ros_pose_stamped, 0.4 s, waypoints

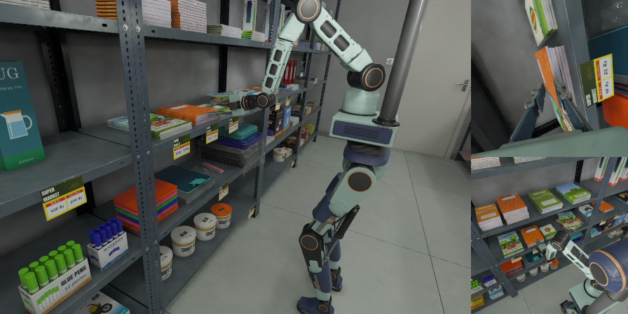R 638 198 1004, 96 2 -28, -28 1 -96, 24. Base. Camera -66 1200 1263, 45 -81 -38, -86 -51 5
pose: {position: {x: 0.6382, y: 0.1978, z: 1.0042}, orientation: {x: -0.569, y: 0.563, z: -0.416, w: 0.431}}
gripper: {position: 0.0237}
base: {forward: 0.0000, left: 0.0000, turn_left: 0.000}

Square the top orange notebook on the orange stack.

pose: {position: {x: 0.6414, y: 0.1983, z: 1.0183}, orientation: {x: -0.567, y: 0.567, z: -0.421, w: 0.424}}
gripper: {position: 0.0000}
base: {forward: 0.0001, left: -0.0001, turn_left: 0.000}
